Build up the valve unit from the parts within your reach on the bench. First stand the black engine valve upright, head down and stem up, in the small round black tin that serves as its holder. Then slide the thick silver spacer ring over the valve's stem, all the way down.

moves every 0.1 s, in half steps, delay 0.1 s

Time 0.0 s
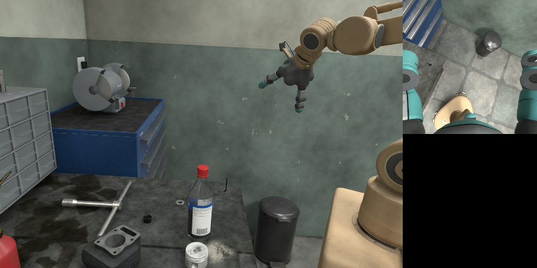C518 R574535476493574566599513497133t500420620i570540620m430540620e646476358

hold
R500504500
R500516500e500518500
R500534500e500536500
R500548500e500548500
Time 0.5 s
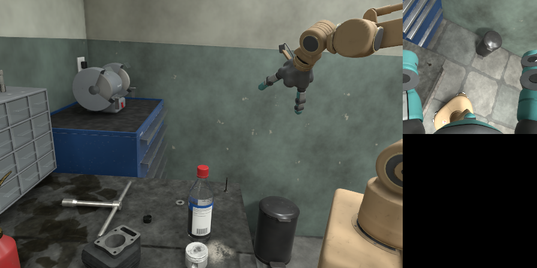C518 R574537476493574566599513497133t500420620i570540620m430540620e646477358

R500554500e498546501
R500552500e498544501
R500548500e500544500
R500544500e500544500
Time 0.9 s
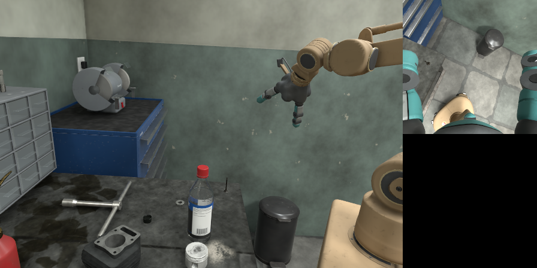C518 R574548476493574566599513497133t500420620i570540620m430540620e646487358

R500542500e500544500
R500536500e501544497
R502526499e503542497
hold
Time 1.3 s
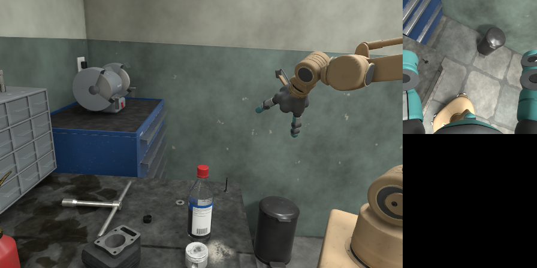C518 R574556476493574566599513497133t500420620i570540620m430540620e646496358

hold
hold
hold
hold
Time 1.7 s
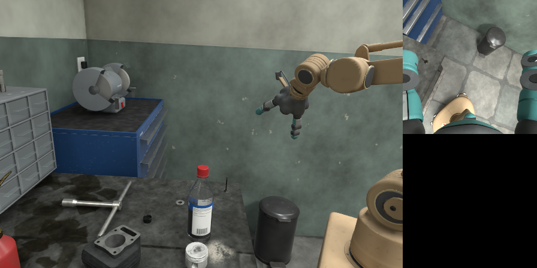C518 R574557476493574566599513497133t500420620i570540620m430540620e646499358

R498504501502496499500t500502500i498499500m502499500
R496506501501492497500t500506500i495497500m505497500
R494512500502486495500t500509500i492496500m508496500
R491518499505478492500t500511500i491495500m509495500
R489524498507472489500t500511499i491495499m509495499
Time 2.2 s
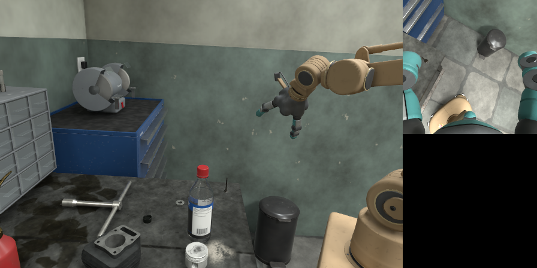C518 R573558476490574567599511502129t500425620i565537620m435537620e646499358

R487526499506468487500t500511499i491495499m509495499
R485528499508466486500t500511499i491495499m509495499
R485528499508464486500t500511500i491495500m509495500
R485528499507464489500t500511500i490494500m510494500
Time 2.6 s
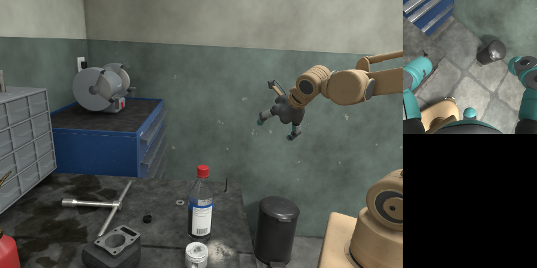C518 R570564476482572568597501524104t500438619i554531619m446531619e645499357

R485528499507466489500t500512500i489494500m511494500
R485528499508466486500t500512500i490494500m510494500
R487528499508464486500t500512500i490494500m510494500
R487528499506464487500t500512500i490494500m510494500
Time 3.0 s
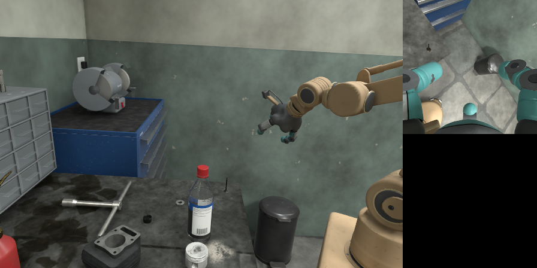C518 R567570476471570565586489550075t500453619i542524620m458524620e642497359

R485528501506466487500t500512500i490494500m510494500
R485526501508466486500t500512500i489494500m511494500
R485528499508466488500t500512500i489494500m511494500
R487528499508464488500t500510500i489494500m511494500
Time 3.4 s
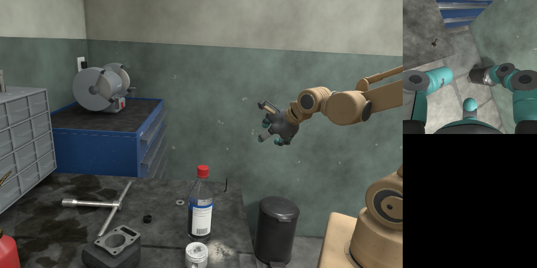C518 R564576476462570561569478569050t500467620i532518620m468518620e638495362

R485528499506464487500t500505500i494497500m506497500
R485526501506466487500t500504500i495497500m505497500
R485528499508466486500t500502499i497498498m503498498
R485528499508464486500t500505498i494496497m506496497
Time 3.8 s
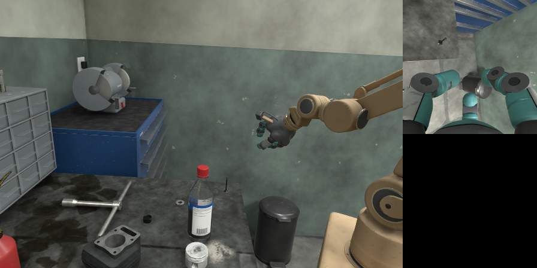C518 R561581476454570555551471581034t500474620i525514620m476514620e634493367

R485528499508464486500t500501500i499499500m501499500
R485528499506466487500t500502499i496498498m504498498
R485528499508466486500t500504498i494496497m506496497
R484528502508464486500t500499500i501500500m499500500
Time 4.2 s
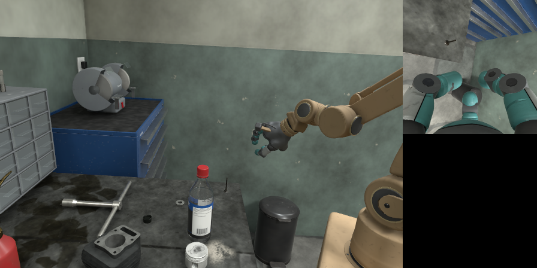C518 R558587476448572547527462588027t500477619i521512619m479512619e629491375

R484530502508464486500t500498502i502501502m498501502
R482532503506466487500t500497502
R481534501505466485500
R478538504505466485500
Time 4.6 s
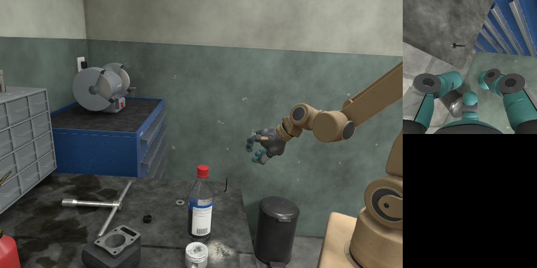C518 R554594476445574537500455589027t500476619i521512619m479512619e623490385

R472544506508466486500
R467550510507472489500
R466552513504480492500
R470542511500488496500
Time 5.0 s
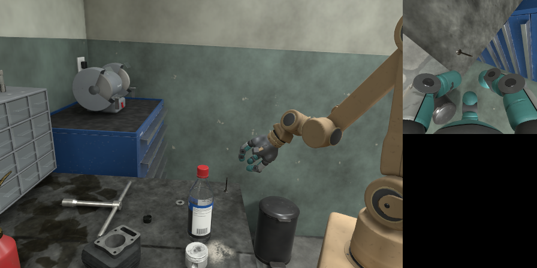C518 R549603477444578529476452584028t500476620i521512620m479512620e615491399

R479528508
R491514503
R498504501
hold
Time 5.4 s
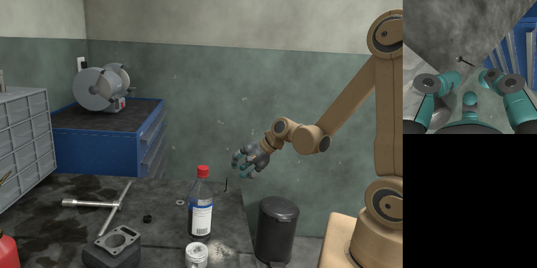C518 R544610479444579526470452583028t500476620i521512620m479512620e609493408

hold
hold
R493506505
R485514512
R472528521
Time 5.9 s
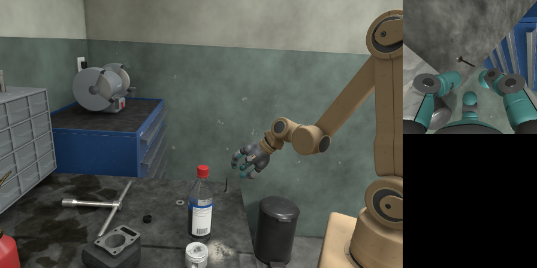C518 R544610479444579526471452583028t500476620i521512620m479512620e608494409

R461540527
R455550529500502500500
R460550524
R471538515
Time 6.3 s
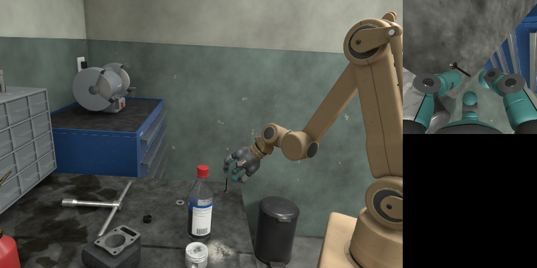C518 R536618484444579526471452583028t500476620i521512620m479512620e600499420

R482524509
hold
R498504501
hold
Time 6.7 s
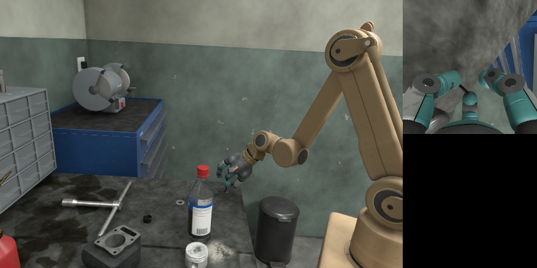C518 R532624486444579526471452583028t500476620i521512620m479512620e595503426

hold
R500498500t500505500m503498500
hold
hold
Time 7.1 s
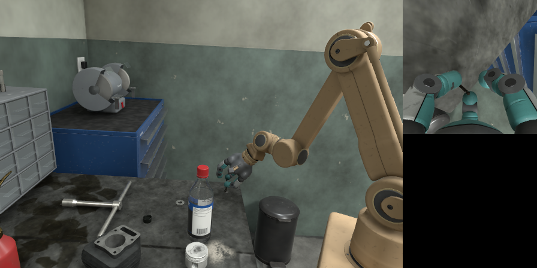C518 R532624486444579526471452583026t500478620i521512620m479512620e595503426

Rt500505500m503498500
Rt500505500
Rm503498500
Rt500504499
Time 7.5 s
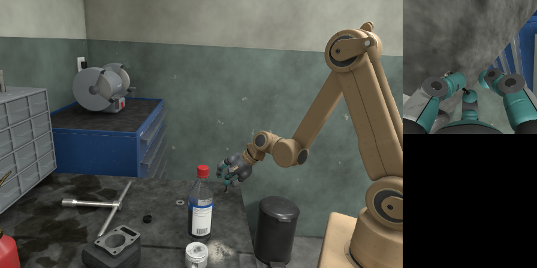C518 R532624486444579526471452583020t500483620i521512620m482510620e595503426

Rt500504499m503498499
Rt500504499
Rt500504499m503498499
Rt500504499
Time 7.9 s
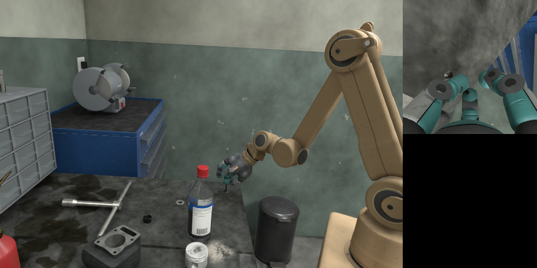C518 R532624486444579526471452583015t500488619i521512620m485509620e595503426

Rt500504498m503498499
Rt500504498
Rt500504498
Rt500504498m503498499
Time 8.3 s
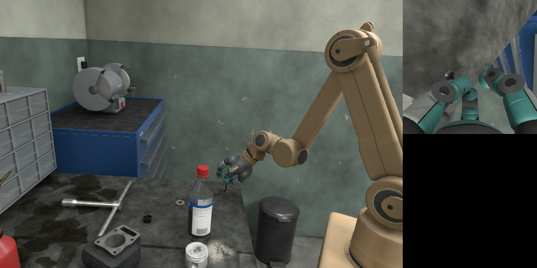C518 R532624486444579526471452583012t500491618i521512620m486508620e595503426

Rt500504498
Rt500504498
R500498500
R500490500
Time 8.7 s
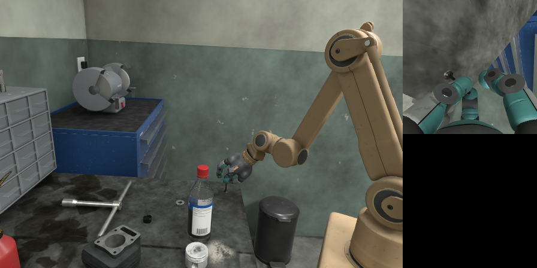C518 R532624486444579526471452583012t500492618i521512620m486508620e595503426

R499476498
R491456493500494500500
R479444484499486498500
R465454475497474497500
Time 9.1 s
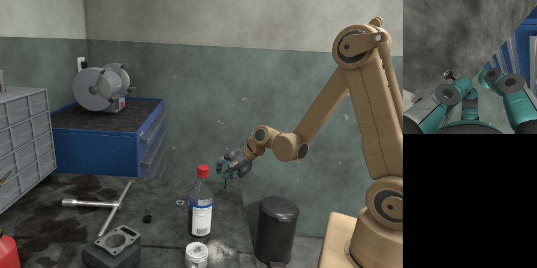C518 R530617485444579525469452582012t500492618i521512620m486508621e597500422

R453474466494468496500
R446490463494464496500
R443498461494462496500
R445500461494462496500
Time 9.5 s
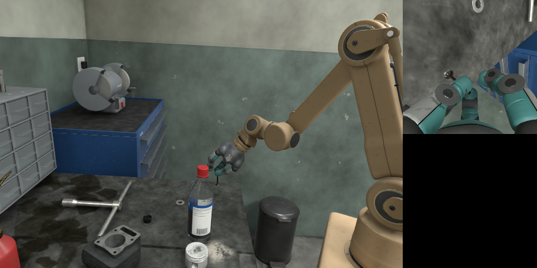C518 R521612478443582509449457574012t500492618i521512620m486508621e598498417

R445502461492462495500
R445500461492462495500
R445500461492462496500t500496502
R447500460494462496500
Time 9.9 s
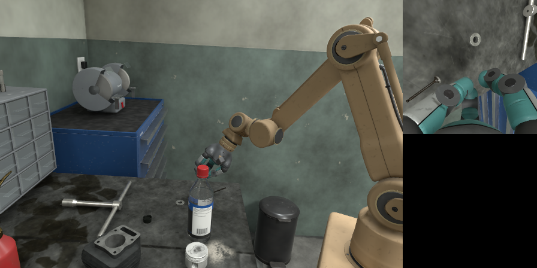C518 R509613470447584490429463560009t500494617i521512620m488507620e592501419

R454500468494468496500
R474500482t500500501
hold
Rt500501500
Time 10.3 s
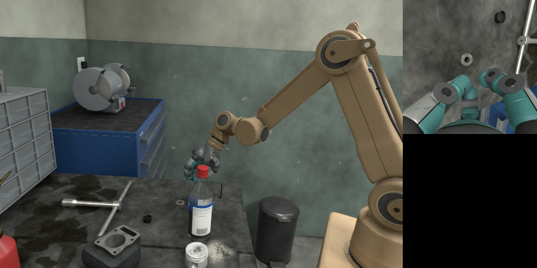C518 R502613464452585478419466548011t500490619i521512620m489507619e587504421

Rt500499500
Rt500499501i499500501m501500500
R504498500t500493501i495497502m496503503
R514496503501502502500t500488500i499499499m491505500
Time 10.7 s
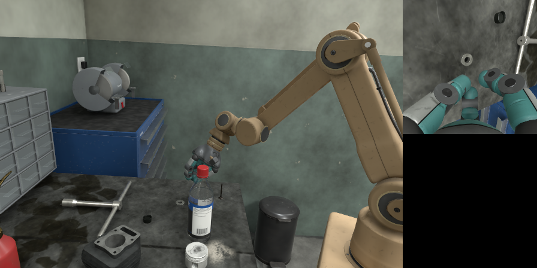C518 R502613464451585478419466548012t500489620i521512621m488507620e587504421

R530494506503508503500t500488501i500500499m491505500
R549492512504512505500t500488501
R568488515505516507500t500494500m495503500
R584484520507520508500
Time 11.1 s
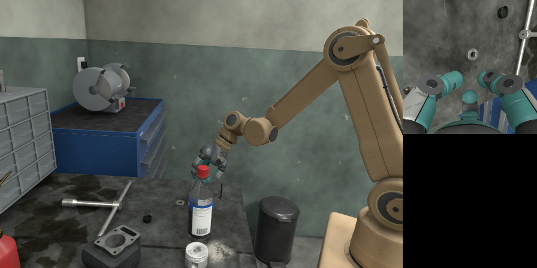C518 R509612466448584483423463552024t500477621i520512620m481511619e590502419

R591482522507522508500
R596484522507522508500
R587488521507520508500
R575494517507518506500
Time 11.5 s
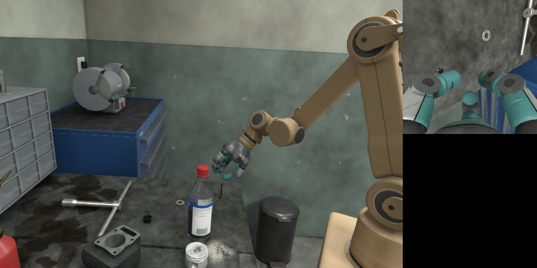C518 R528608471441581495434456561027t500476620i521512620m479512619e601496414

R549502512504512505500
R526512505
R508512504
R503506501
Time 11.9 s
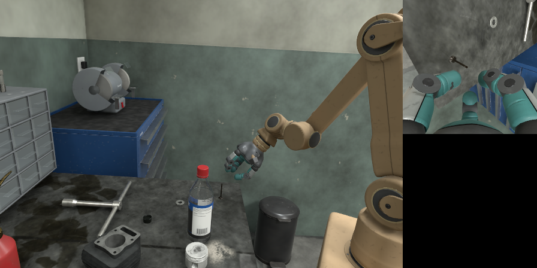C518 R537609473438579501440452564027t500476620i521512620m479512619e606495413

hold
hold
R498500501500502500500
R494506500
R487516500
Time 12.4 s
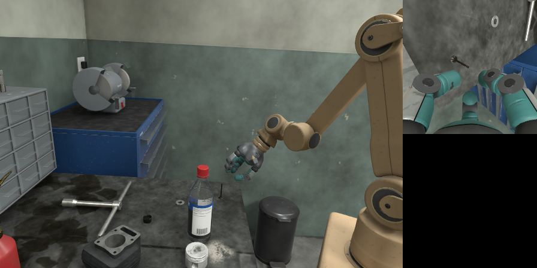C518 R537610473438579502440452564027t500476620i521512620m479512619e606495413

R477532500
R467544502
R462550501502500499500
R465546502
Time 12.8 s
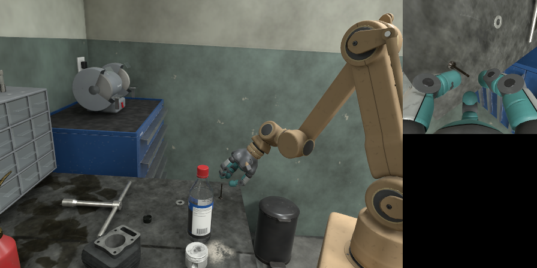C518 R531617473438579502440452564027t500476620i521512620m479512619e601498419

R473534502
R483522500
R493510498
hold
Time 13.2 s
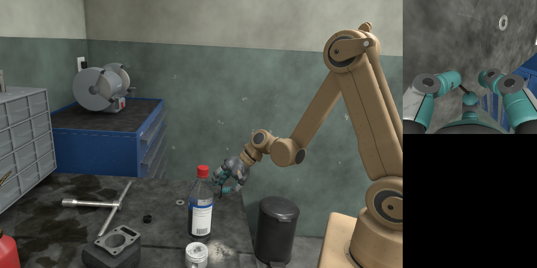C518 R526624474439579502440451564027t500476620i521512620m479512619e594503426

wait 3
Rt500505500m503498500
hold
hold
Rt500505500m503498500
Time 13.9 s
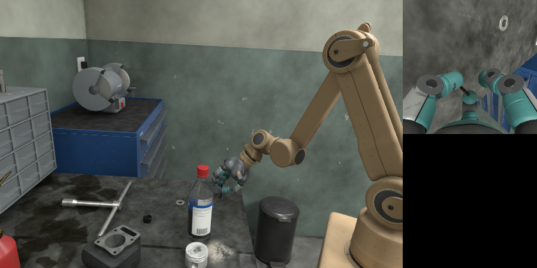C518 R526624474439579502440452564023t500480620i521512620m481511620e593503426

Rt500505500
Rm503498500
Rt500504499
Rt500504499m503498499
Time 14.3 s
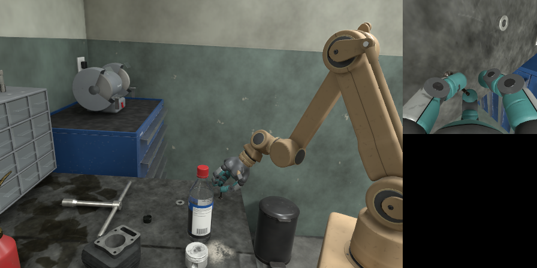C518 R526624474439579502440452564019t500484620i521512620m483510620e593503426

Rt500504499
Rt500504499m503498500
Rt500504499m503498500
Rt500504498m503498499
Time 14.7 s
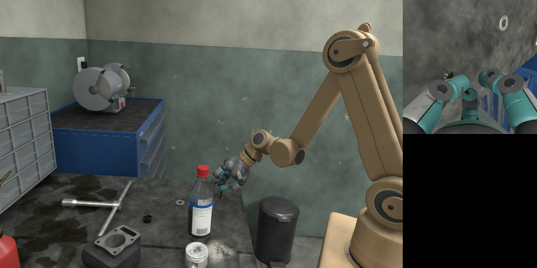C518 R526624474439579502440452564014t500488619i521512620m486508620e593503426

R500500500t500504498m503498499
Rt500504498
Rt500504498
Rt500504498
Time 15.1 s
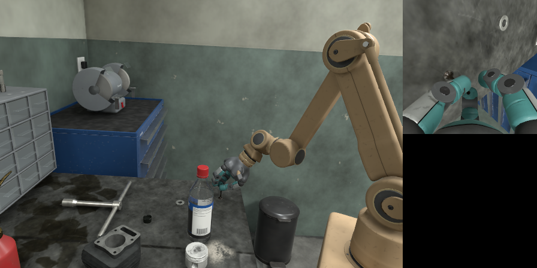C518 R526624474439579502440452564012t500490618i521512620m487508620e593503426

Rt500504498
R500498500
R500488500
R500476500
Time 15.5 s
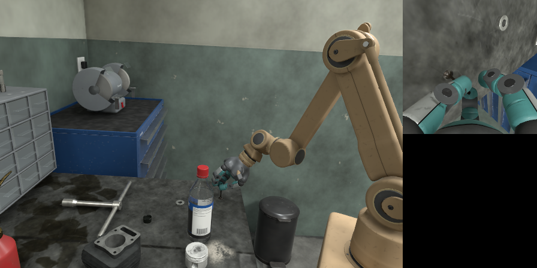C518 R526624474439579502440452564011t500491618i521512620m487508621e593503426

R489456493497494499500
R475444486497486497500
R456454474496476495500
R443474466495468493500
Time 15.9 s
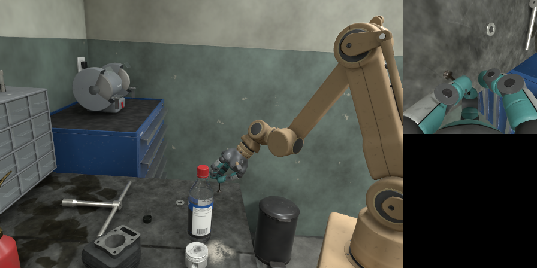C518 R523615472440580497435454561011t500491618i521512620m486508621e597500420

R433492463493464492500
R431498464493464492500
R432500461493464494500
R432500461493462494500
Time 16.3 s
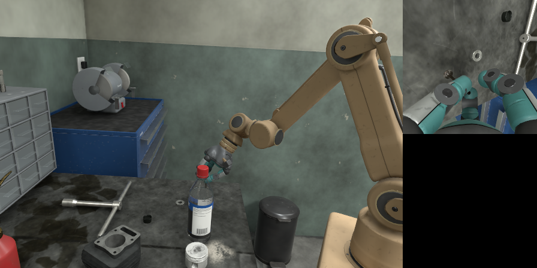C518 R509613464448583480420460544011t500491618i521512620m486508621e592501419

R432502461493462492500
R432502461493462492500
R434500460493462492500
R434500460493464492500
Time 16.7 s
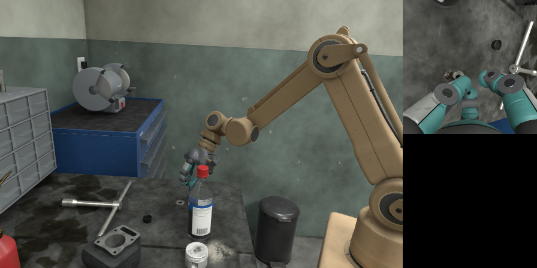C518 R495613456461584463408467523011t500491618i521512620m486508621e582506422

R432500461493464492500
R432500461493464492500
R432500461493462492500
R432502461493462492500
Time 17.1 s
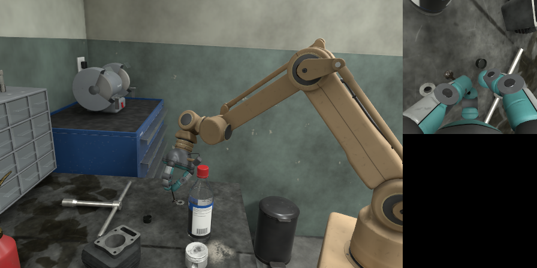C518 R482613447477584451404474499011t500491618i521512620m486508621e571514423

R432502461493464492500
R435502462493464492500
R438504465493466492500
R446508469493472494500
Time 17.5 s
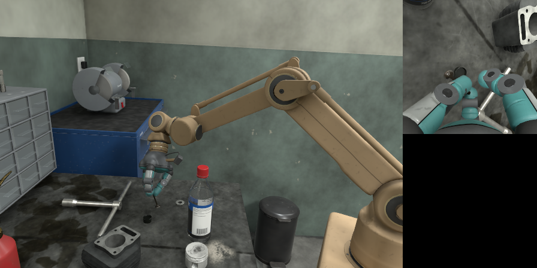C518 R468614439497582443406479475011t500491618i521512620m486508621e558527423

R464514479497482497500
R483518489497490499500
R497514497
hold
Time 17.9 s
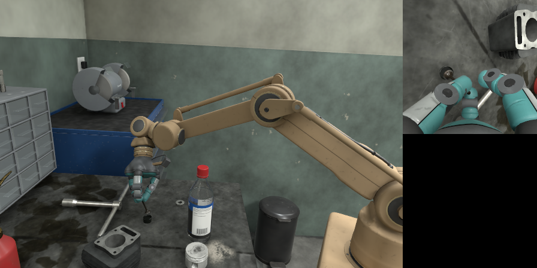C518 R461617436506581441409481464011t500491618i521512620m486508621e549538423

hold
hold
R501506502499500503500
R503512501
